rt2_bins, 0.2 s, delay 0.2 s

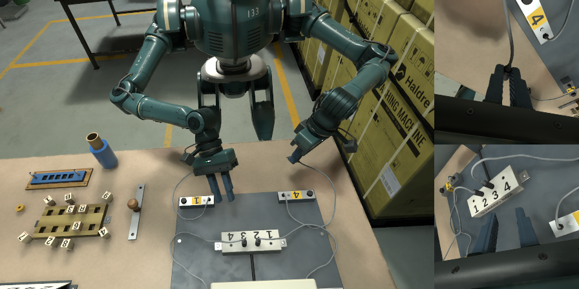R 629 -64 896, 67 21 -72, -18 -89 -42, 27. L 521 143 902, -3 -32 -95, 64 -74 23, 11. Base. Camera 956 -38 1493, -65 -5 -76, 2 100 -9

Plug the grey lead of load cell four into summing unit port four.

0 116 125 133 142 143 109 193 141 118 141 135 103 112 255 128 128 128
